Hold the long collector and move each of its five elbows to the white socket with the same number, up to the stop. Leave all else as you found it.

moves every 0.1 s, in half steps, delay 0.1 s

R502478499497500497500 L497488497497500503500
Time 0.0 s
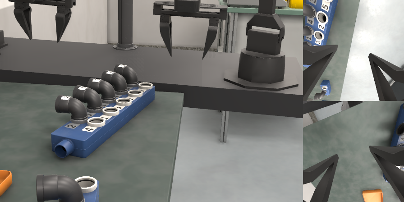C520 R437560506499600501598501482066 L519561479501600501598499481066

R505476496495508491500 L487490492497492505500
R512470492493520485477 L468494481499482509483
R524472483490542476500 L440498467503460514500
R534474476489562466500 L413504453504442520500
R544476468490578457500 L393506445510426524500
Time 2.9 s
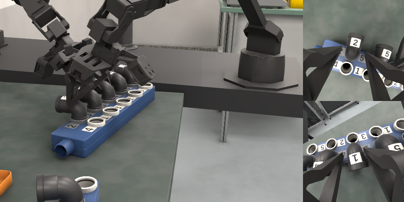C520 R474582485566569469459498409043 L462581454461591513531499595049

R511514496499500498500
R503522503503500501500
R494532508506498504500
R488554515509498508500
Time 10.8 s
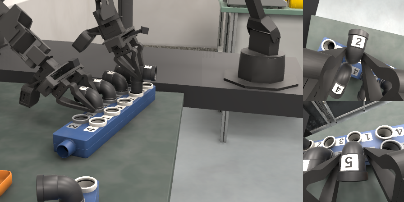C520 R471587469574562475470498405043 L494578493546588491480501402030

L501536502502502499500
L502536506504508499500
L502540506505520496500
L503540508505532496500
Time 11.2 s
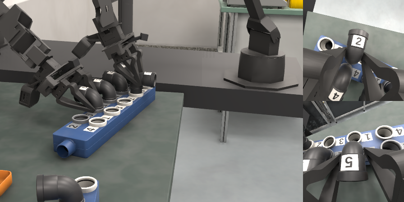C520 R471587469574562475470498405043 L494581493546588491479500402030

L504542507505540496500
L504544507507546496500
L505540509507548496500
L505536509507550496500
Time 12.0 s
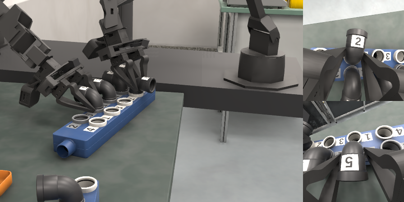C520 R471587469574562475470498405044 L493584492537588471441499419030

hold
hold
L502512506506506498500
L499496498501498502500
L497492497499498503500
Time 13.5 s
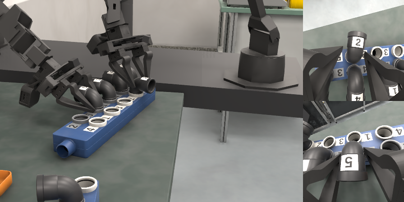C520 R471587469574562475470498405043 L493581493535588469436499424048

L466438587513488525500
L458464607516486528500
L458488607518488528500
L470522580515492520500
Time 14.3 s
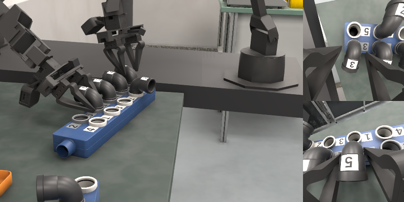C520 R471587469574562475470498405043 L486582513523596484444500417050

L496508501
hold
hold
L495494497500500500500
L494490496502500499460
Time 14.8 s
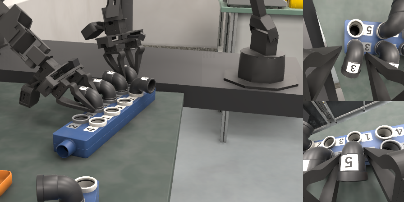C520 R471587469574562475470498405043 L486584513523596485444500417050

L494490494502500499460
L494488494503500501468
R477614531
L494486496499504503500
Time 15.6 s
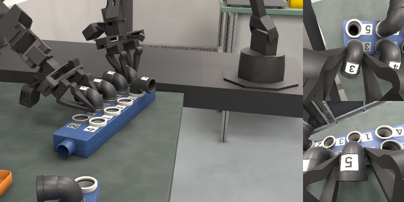C520 R472587469574562475470498405043 L486584513523596483437502423030

L492474496498534507500
L490474495498506507500
L487470492498478507500
L486466490499458509500
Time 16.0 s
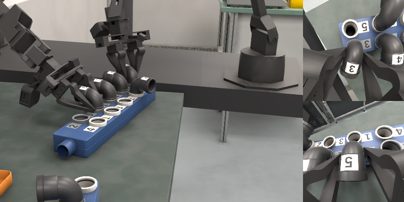C520 R472587469574562475470499405043 L487584514520596480425502434030

L485464488497440509500
L488462489496436508500
L488464489496436508500
L488464489498436507500
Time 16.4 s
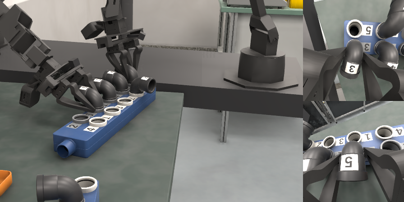C520 R472587469575562475470499405043 L486583513524596487447502415030

L488464489498436507500
L488464489498436507500
L490464491498436507500
L490464491498436507500
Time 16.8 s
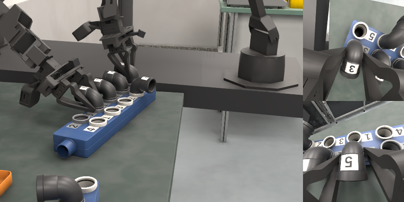C520 R472587469575562475470498405043 L486582512527596496479501402030

L491468492500440506500
L491468492500442506500
L491462492500460506500
L489456493498478507500
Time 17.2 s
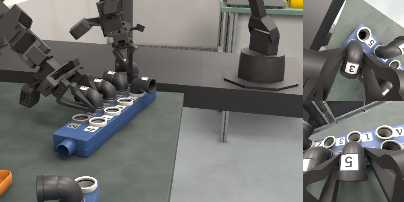C520 R472587469575562475470498405043 L486579512526596504513501401030

L492460494498492507500
hold
L492470496
hold
L492468494
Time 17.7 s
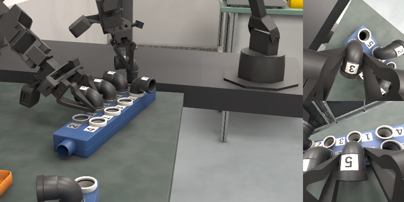C520 R472587469575562475470498405043 L486577511526596506518501402030

L492458496
L494446496494498508500
L497438491493486511500
L496432482492470513500
L497424465488446515500
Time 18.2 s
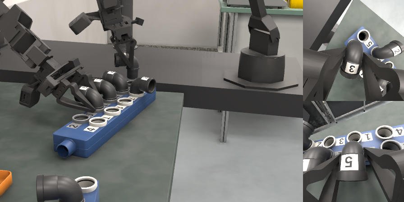C520 R472587469575562475470498405043 L486574511526596506520501402030

L496416451487424517500
L499416439487410519500
L499424435487404519500
L499444435491402516500
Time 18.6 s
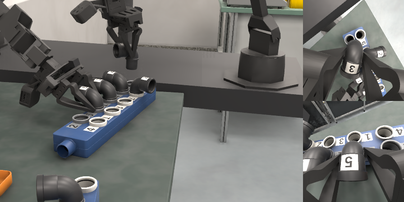C520 R472587469575562475470498405043 L486567506519598509554497416030

L497464435494402513500
L496472438496402512500
L495474436498402513500
L495480436500400513500
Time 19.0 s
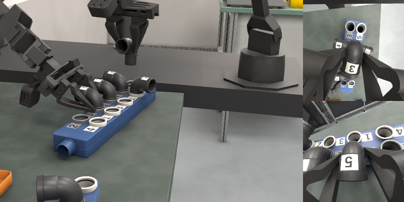C520 R472587469575562475470498405043 L487563496509599513591497458030

L495484436503400509500
L497496435507402508500
L497510435509404508500
L499530441511410507500
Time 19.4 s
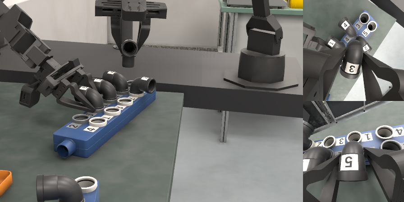C520 R472587469575562475470498405043 L487562487498599517599500514030

L500544449510420505500
L501556464508444504500
L497560480505466503500
L497548491
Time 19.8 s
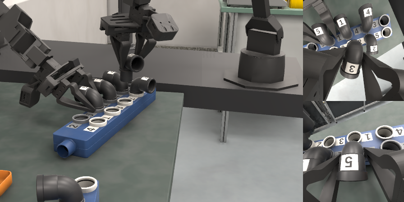C520 R472587469575562475470498405043 L488569479488597519582499557030

L494532496
L495516497499498504500
hold
hold
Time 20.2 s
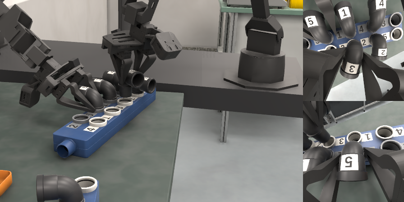C520 R472587469575562475470498405043 L487577478486597520579498562030

hold
L498496494
L496500493
L496508495
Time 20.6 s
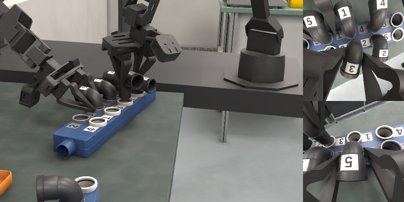C520 R472587469575562475470498405043 L487577478486597520579499562030

L499514496501500502500
L499522498
L502530499
L503534503502496499500
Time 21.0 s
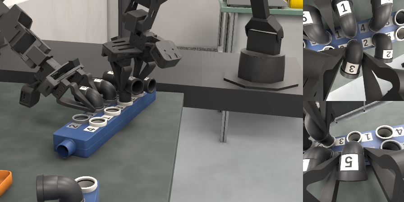C520 R472587469575562475470498405043 L487581478486597521579498562030

L508538506503492497500
L511544509506482492500
L515548514505470490500
L518550517507460489500
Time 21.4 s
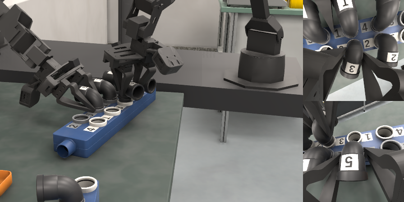C520 R472587469574562475470498405044 L487583478484597520575498566030

L519552519505454490500
L517548520505454490500
L518546521505454490500
L520546521506446487500
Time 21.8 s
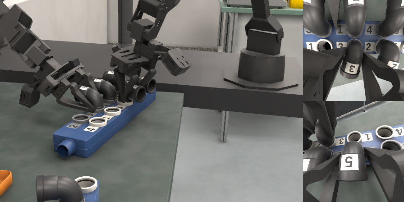C520 R472587469574562475470498405044 L488585478480597516559499581030

L520546521506448487500
L520546521508460487500
hold
hold
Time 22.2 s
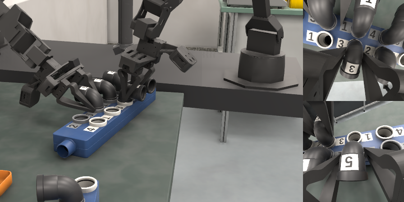C520 R472587469574562475470498405044 L488585479477597510539499592030

L506506506501496497500
L496474495495500504500
L493466492494502506500
L493464492494502506510
hold
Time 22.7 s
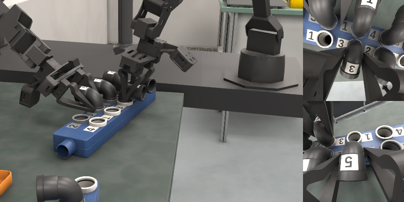C520 R472587469575562475470498405043 L488585479477597510538500592031

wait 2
L493464492
L493454492
L494442494
L490422501494500508500
L484410514496502512509
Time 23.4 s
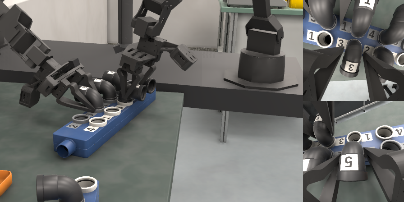C520 R472587469575562475470498405043 L488584479477597510539499592040

L469416546500508519500
L455434580504514524500
L450460601507518527500
L453486604508518525500
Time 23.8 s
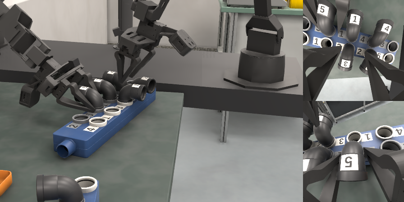C520 R472587469575562475470498405043 L486576484472595513541500591049

L467518577506512519500
L481542544504506513500
L490542520
L496538506
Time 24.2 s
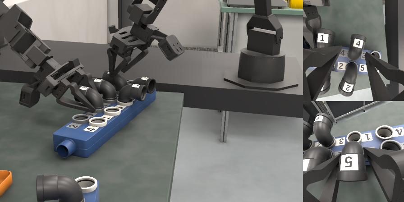C520 R472587469575562475470498405043 L480579498465591520550500587049

L497522503
hold
hold
hold
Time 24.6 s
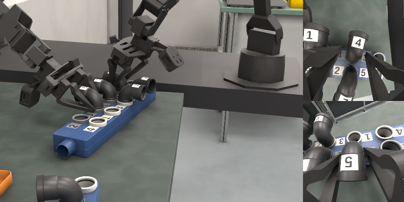C520 R472587469575562475470498405043 L480584499464591521549500587049

L496494499498502501500
L495492497498502501460
L495492497498504501460
L493490498499502503468
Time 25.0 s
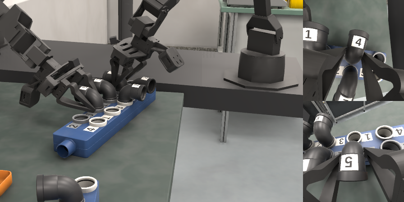C520 R472587469575562475470498405043 L480584499464591521549500587030

hold
L493490498499498503500
L492484496499476503500
L494478496497448505500
L493476492497422505500
L493476492498418507500
